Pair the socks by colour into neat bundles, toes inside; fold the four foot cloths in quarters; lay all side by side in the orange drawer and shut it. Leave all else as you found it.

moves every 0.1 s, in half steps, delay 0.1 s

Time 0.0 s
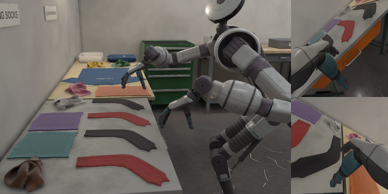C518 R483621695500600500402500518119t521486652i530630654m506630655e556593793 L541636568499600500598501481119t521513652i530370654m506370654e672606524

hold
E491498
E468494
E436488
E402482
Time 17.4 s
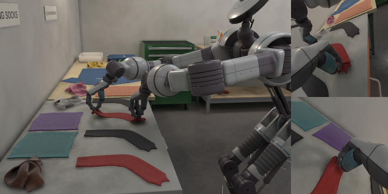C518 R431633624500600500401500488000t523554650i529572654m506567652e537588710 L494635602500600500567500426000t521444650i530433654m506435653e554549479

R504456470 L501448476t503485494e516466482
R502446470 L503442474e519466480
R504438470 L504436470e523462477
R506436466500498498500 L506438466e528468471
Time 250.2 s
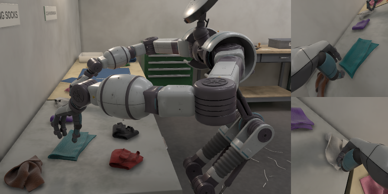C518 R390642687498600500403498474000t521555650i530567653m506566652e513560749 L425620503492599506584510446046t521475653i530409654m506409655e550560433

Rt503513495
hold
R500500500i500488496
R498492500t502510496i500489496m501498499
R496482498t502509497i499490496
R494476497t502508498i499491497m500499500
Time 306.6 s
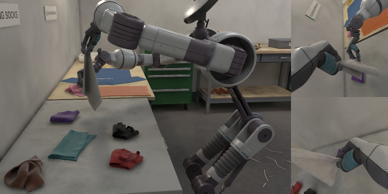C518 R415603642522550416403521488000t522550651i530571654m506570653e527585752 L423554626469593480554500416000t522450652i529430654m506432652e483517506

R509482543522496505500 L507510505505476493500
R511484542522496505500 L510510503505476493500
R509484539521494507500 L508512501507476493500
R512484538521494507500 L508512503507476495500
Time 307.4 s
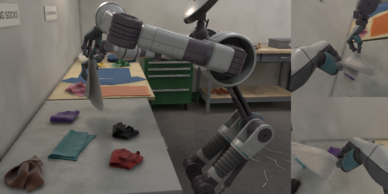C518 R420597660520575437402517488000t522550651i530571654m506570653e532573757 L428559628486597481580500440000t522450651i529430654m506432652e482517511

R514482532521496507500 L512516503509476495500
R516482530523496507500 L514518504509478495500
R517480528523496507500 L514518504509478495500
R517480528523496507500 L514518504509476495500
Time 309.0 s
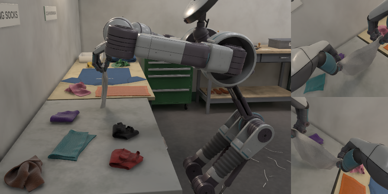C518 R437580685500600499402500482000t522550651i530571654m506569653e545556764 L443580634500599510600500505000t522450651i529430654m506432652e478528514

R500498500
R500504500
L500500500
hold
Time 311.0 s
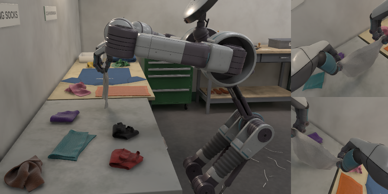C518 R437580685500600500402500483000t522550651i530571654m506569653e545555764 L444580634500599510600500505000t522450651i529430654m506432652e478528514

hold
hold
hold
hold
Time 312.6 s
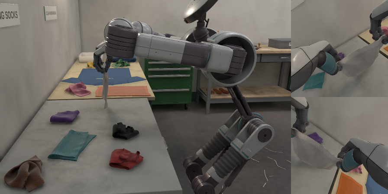C518 R437580685500600500402500483000t522550651i530571654m506569653e545555764 L444580634500599510600500505000t522450651i529430654m506432652e478528514

hold
hold
hold
hold
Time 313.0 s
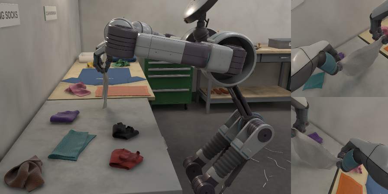C518 R437580685500600500402500483000t522550651i530571654m506569653e545555764 L444580634500599510600500505000t522450651i529430654m506432652e478528514

hold
hold
hold
hold
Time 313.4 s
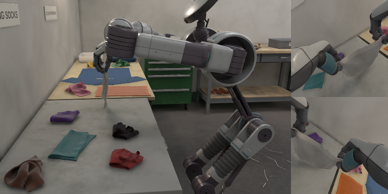C518 R437580685500600500402500483000t522550651i530571654m506569653e545555764 L444580634500599510600500505000t522450651i529430654m506432652e478528514

hold
hold
hold
R518516502 L518516502
R534532504 L532532504
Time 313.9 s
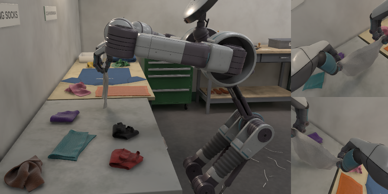C518 R437580685500600500402500483000t522550651i530571654m506569653e547554765 L444580634500599511600500505000t522450651i529430654m506432652e478528514

R532536504 L532538504
R520532502 L522534503
R504530500 L504532500
R490530499 L488528499
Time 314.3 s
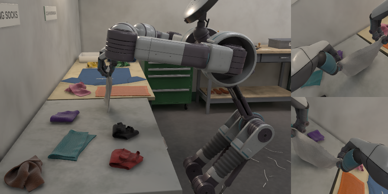C518 R443588685500600500402500483000t522550651i530571654m506569653e554551766 L450588635499599510600500505000t522450651i529430654m506432652e477533514

R472526497 L472524497
R460522495 L460522495e500508496
R456520495 L454522494
R456520495 L456520495
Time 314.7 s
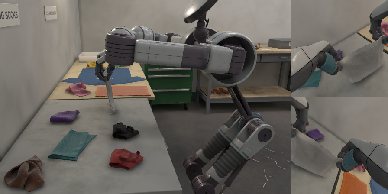C518 R437593685500600500402500483000t522550651i530571654m506569653e547555765 L443593634500599510600500505000t522450651i529430654m506432652e477535514

R459522493 L461522493
R458518495 L461518493
R460518495 L460518495
R462518495 L460518495e498510500
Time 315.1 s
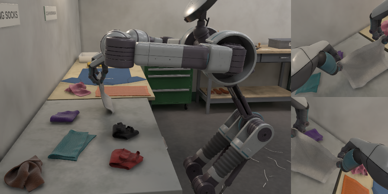C518 R428597683501600500402501483000t522550651i530571654m506569653e539562761 L434597633500599510600499505000t522450651i529430654m506432652e477539514

R462518495e467528486 L462518495e500504502
R462520495 L462518495
R462516495 L462514495
R465524494 L465524494
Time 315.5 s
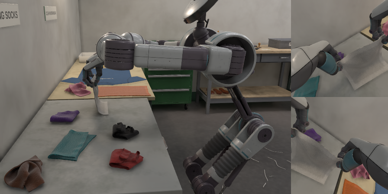C518 R419601683501600500402501483000t522550651i530571654m506569653e532568758 L426601632500599510600500505000t522450651i529430654m506432652e477541514

R464524496 L464524496
R464526496 L466526496
R466526496 L466528496
R468528496 L466528496e497514508
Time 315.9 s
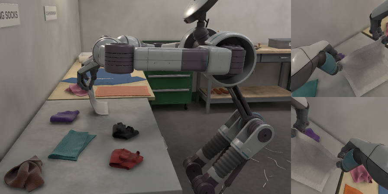C518 R411606681501600500402501483000t522550651i530571654m506569653e527573755 L418606631500599510600500505000t522450651i529430654m506432652e476545515

R468528496 L468528496e497514508
R470528494 L470526496e500512502
R482516498 L482516498
R494506499
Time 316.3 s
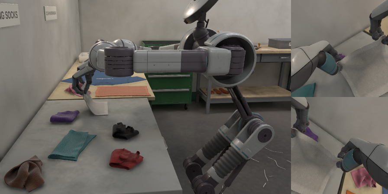C518 R405612681501600500402501483000t522550651i530571654m506569653e523576752 L411612630500599510600499505000t522450651i529430654m506432652e476548516

L502500500
hold
hold
hold
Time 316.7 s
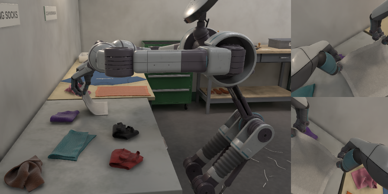C518 R405612681500600500402500483000t522550651i530571654m506569653e523576752 L411612630500599510600500505000t522450651i529430654m506432652e476548516

hold
L498500500
R500498498
hold
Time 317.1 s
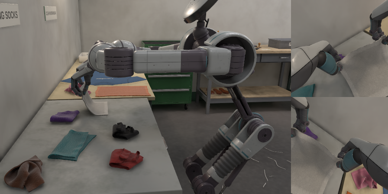C518 R405612681500600500402500483000t522550651i530571654m506569653e523576752 L411612630500599510600500505000t522450651i529430654m506432652e476548516

R498500500
hold
hold
hold
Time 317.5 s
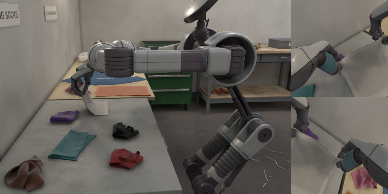C518 R404612680500600500402500483000t522550651i530571654m506569653e523576752 L411612630500599510600500505000t522450651i529430654m506432652e476548516

R508514503499502508500 L508514503495498507500
R513528506498506518500 L513528506492498517500
R519534506497506522500 L521532507491498521500
R524528505497504522500 L524528505493496521500
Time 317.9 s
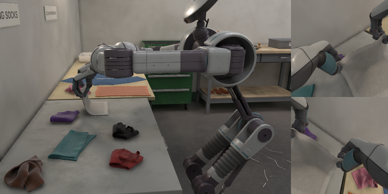C518 R406617681490600499402490486000t522551651i530571654m506569653e529576755 L413617631490599506599510506000t522450651i529430654m506432652e475549518

R526526503498500520500 L528528503496496520500
R530524504496500520500 L530528504496498520500e497508510
R532522506495500522500e553470527 L534524504497500522500e497506510
R535522506497500522500 L540520505497500522500
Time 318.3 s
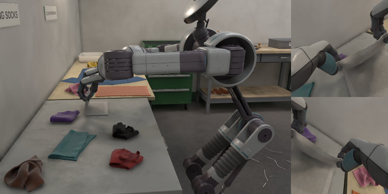C518 R412622682475597497404475487000t522551651i530571654m506570653e540572761 L419623631474597503596525508000t522450651i529430654m506432652e475552519

R537520507497500522500 L541518507497498522500
R538524503495500522500 L539524507497498522500
R536522504496500520500 L537522507498498520500e497518522
R536524504498500520500 L536522504498496518500e497516526
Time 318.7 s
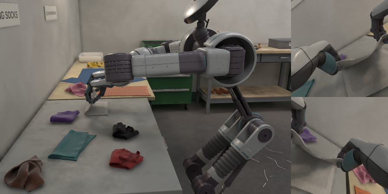C518 R419626683460591494409459488000t522551651i530571654m506570653e550565765 L427626632459591502591541508000t522450651i529430654m506432652e475556523

R535522506498500520500 L536522504498496520500e496520530
R536524504498500518500 L536526504498496520500e496524532
R534522506498500518500 L536522504498496518500e498524534
R536522504498500518500 L535524506496498518500e498522534
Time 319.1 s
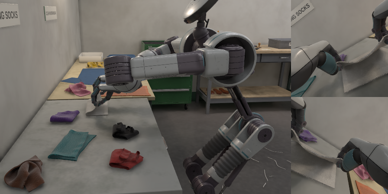C518 R426631684447585493416447488000t522551651i530571654m506570653e555560766 L434631633447584500584553510000t522449651i529430654m506432652e474561529

R536524504498500518500 L534524504496498518500e498522532
R534524504496498518500 L536524504498500516500e500524532
R532524504496498516500 L534524504498500516500e501526528
R532522504498500514500 L532524506496500516500e503540523
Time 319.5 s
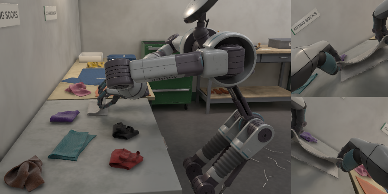C518 R434636685437577491424436489000t522551651i530571654m506570653e558557767 L441635634436577498577564509000t522449651i529430654m506432652e474565535

R520514502499500510500 L520516502
hold
hold
L500502500500500500500
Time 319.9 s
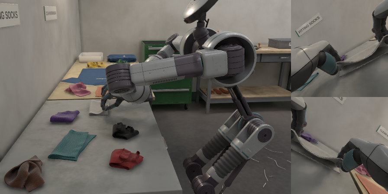C518 R436637685434574490426433489000t522551651i530571654m506570653e558557767 L443637634433574497574567509000t522449651i529430654m506432652e474569537

hold
R500500500
hold
Rt501506499i499493498 Lt501495498i500507498
R500502500t500505499m500499500 Lt501497500i500505499m500499501e503516490
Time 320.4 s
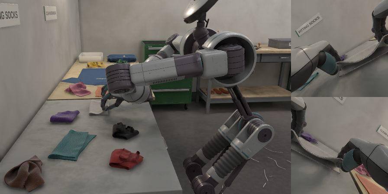C518 R436637685434574490426433489000t522551651i530571654m506569653e558558767 L444637634433574497574567509000t522449651i530430654m506432652e474570537

R502502500t500503499i499494498 L502502500t501498500e505528489
R502502500t500498500i500497499m500501501 L502504500t500501500i500501499m500497501e507530489
Rt500492501i500502500m500504501 Lt500507501i500497500m500495501e505520493
R502502500t500490502i500505501m500506501 Lt500509501i500494500m500493501
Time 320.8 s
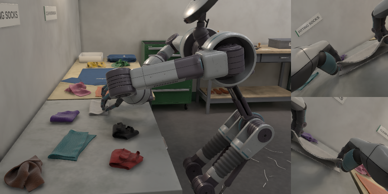C518 R436638685434574490426433489002t521549652i530571654m506571654e558558767 L444638634433574497574567509002t521452652i530430654m506429654e475575535

R502502500t500490502 L502502500t500509502i500494501
Rt500495501i500503500 Lt500505500
Lt500502500i500499500
hold
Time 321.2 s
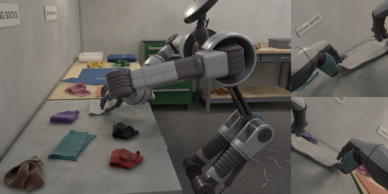C518 R436638685434574490426433489016t521540653i530576654m506576655e558558767 L444638634433574497574567509016t521460653i530424655m506424654e475575534

Rt500498500i500502500m500502500 Lt500502500i500498500m500497500
R500500500500500498500t500497500i500503500m500503500 L500500500500500498500i500497500
R500498500500500496500 L500500500500500496500t500503500i500497500m500497500
R500498500501500494500t500496500i500504500m500504500 L500498500501500494500t500504500i500496500m500496500
R502498500501500492500t500498500i500502500m500502500 L502498500501500492500m500497500
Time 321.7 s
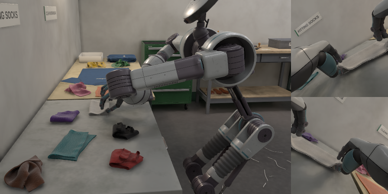C518 R437638685436576491425435489022t521537653i530579654m506579655e558557767 L444638634435576497576565509023t521463653i530421655m506420654e476575534

R502498500501500492500t500496500i500504500m500504500 L502498500501500492500t500504500i500496500m500496500
R506498501501500492500t500498500i500502500m500502500 L504498500501500492500i500498500m500498500
R512498501501500490500t500496500i500503500m500503500 L512496501501500490500t500503500i500497500m500497500
R522496503503500488500t500498500 L522496503501500488500
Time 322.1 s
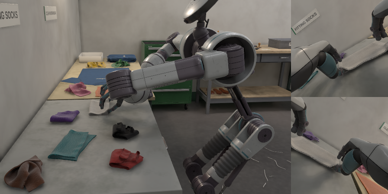C518 R438638685441580491421440489029t521533653i530583654m506583655e559554767 L446638635440580498580560509030t521467653i530417655m506417654e476576532

R530496504504500486500t500497500i500502500m500503500 L530496502502500486500e501500494
R534496504502500484500i500502500 L534496502502500484500t500502500i500499500m500499500e500500496
R534494504502500482500 L534494504502500482500i500499500m500499500e502504496
R528492505502500480500t500498500i500502500m500502500 L528494505502500480500t501502500i500498500m500498500e503508492
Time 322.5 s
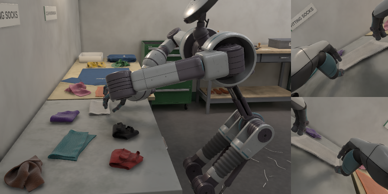C518 R445637686450586493414450488034t521531653i530585654m505585655e561545768 L453637635450587499586550510034t521469653i530415655m506415654e476576531

R518488502503500478500 L518488504502500480500e501502488
R510476503503500476500t501497500i500503500m500503500 L510478501503498476500t500503500i500497500m500497500e500494482
R504456500503500472500 L504460500503498472500e500488480
R502442500506500470500t500497500i500503500m500502500 L502444500504500470500t500503500i500497500m500497500e499478474
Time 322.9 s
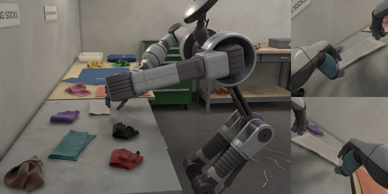C518 R449632687466594495407466487039t521528653i530588654m505588655e561535767 L456632636466594501593534512039t521472653i530412655m506412655e476575527

R502438498504500470500m500502500 L502438498504502470500e499476476
R500444500503498474500t500498500i500502500 L498440498503502474500t500502500i500498500m500498500e499476478
R496456500503496478500 L497448496503502478500e499478478
R490464503502494480500t500498500i500501500m500501500 L493454487500508482500t500502500
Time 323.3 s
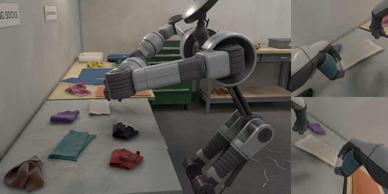C518 R449620687484599498402484485044t521526653i530590654m505590655e559520764 L457620636485599503598515511044t521474653i530410655m505410655e476570523

R483468506502488482500t500499500e468412466 L493458477500514484500
R475470507502480484500e456390448 L490460467498520486500
R471474509502474486500e440370426 L489464458497526488500
R473482509501474490500t500499500e434370411 L489470458497526490500i500499500m500499500
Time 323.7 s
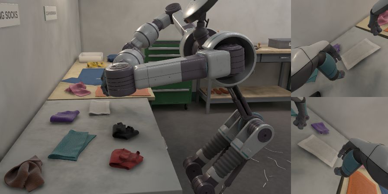C518 R445614689497600499404496471045t521525653i530591654m505591655e549497753 L456611629496600503600504496045t521475653i530409655m505409655e478564511

R475488507501480494500e437388408 L490478465497522494500
R475492509502486498500e450428429 L493486473497518496500
R474494511502488500500e481494488 L493486477498516498500
R483494508500486498500e510542535 L492486479498516498500
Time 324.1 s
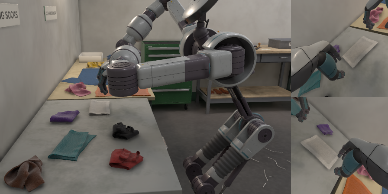C518 R440612690499600501409499459046t521525653i530591654m505591655e539482740 L454607622499600501598501482046t521475653i530409655m505408655e481561501

R495496505498488498500e516542536 L497492488
R500498502
hold
hold
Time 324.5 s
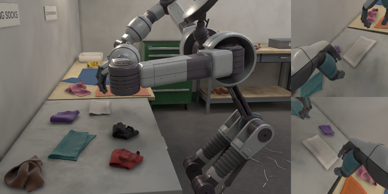C518 R439611691500600500411500454046t521525653i530591654m505591655e541488744 L454606621500600500597500478046t521475653i530409655m505408655e482560499

R500500498
L500500502
R502500502
R502500502 L502500502
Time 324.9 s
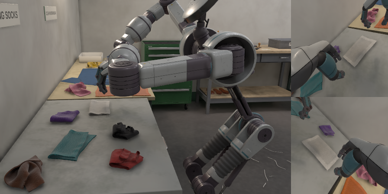C518 R439611691500600500411500454046t521525653i530591654m505591655e541487744 L454606621500600500597500478046t521475653i530409655m505408655e482560499

L500500502
hold
hold
hold
R495506495500486500500i500501500m500501500e511558540 L495500475500512500500
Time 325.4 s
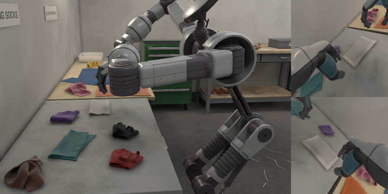C518 R439611691500600500411500454046t521525653i530591654m505591655e542488744 L454606621500600500598500478046t521475653i530409655m505408655e482560499

R491512491500470498500t500499500 L490500450500526500500
R489516489500464498500i500501500 L487502440500530500500
R487514488500464500500i500501500m500501500 L487504442500532500500
R487514488498464500500 L485504440502532498500e546498423
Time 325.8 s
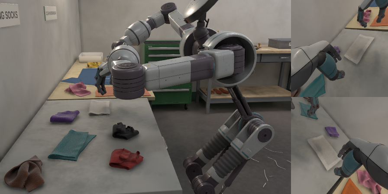C518 R437614689500600501423501437047t521524653i530592655m505592655e544512758 L452607611499600499592500461046t521475653i530409655m505408655e489560484

R489516489498464500500t500499500i500501500e482568514 L485504438502532498500
R489516489500466500500e473542503 L487504440500530498500
R489514489500468500500e468526496 L487504442500530500500
R489516491498470500500e467516492 L487506442500532498500
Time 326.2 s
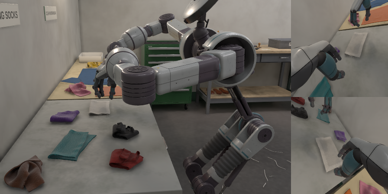C518 R435617686500600501442500419049t521523653i530593655m505592655e539524759 L449607599500600499580500440046t521475653i530409655m505408655e499559469

R489518491498470500500 L487506444502532498500
R489518489500470500500 L487506444502532498500
R491518489500472500500 L487508444500532500500
R491518491500474500500 L486508446500532500500
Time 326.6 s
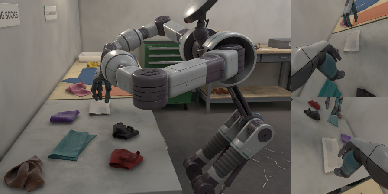C518 R433621684500600500461500408049t521523653i530593655m505592655e531525756 L446609587500600500563500423046t521475653i530409655m505408655e508560460

R493518493500476500500 L486510448500532498500
R493518491500476500500 L486514448500532498500
R491518491500476500500 L486518448500532500500i500501500m500501500
R491520491500478500500 L488520450500534500500e518508484
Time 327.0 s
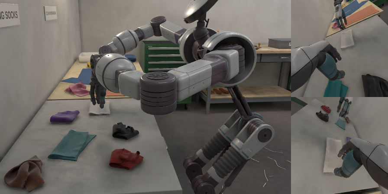C518 R431624682500600500479500402049t521523653i530593655m505592655e524527753 L443611575500600500543500410046t521475653i530409655m505408655e513562455

R493520491500478500500 L488524450500534500500
R495520491500478500500 L486526450500534500500
R493520491500480500500 L486528450500534498500t500499500
R493520493500482500500 L488530452500532498500
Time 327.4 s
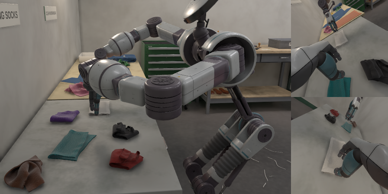C518 R429629680500600500496500400049t521523653i530593655m505592655e517528749 L441616564500600501519501402045t521475653i530409655m506409655e516566453

R495522493500482500500 L488532452498532500500
R495522493500482500500 L488532452498534500500
R495520493500484498500 L487530456500532500500e491508509
R497514496500490500500 L491522473500522500500e493504507
